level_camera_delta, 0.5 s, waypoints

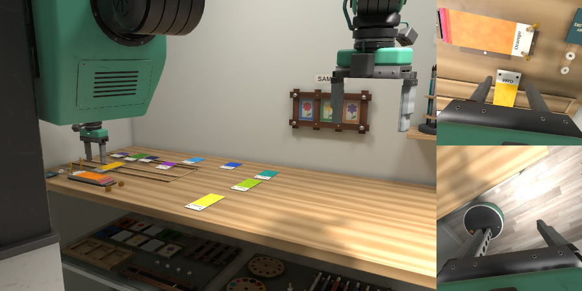R 260 103 641, 0 100 0, 66 0 -75, 110. L -486 366 1414, 0 100 1, -86 0 52, 68. Base. Camera 424, 0 22 98, 100 1 0

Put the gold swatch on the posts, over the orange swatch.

R501500500 L502538498501501499500 B500499500
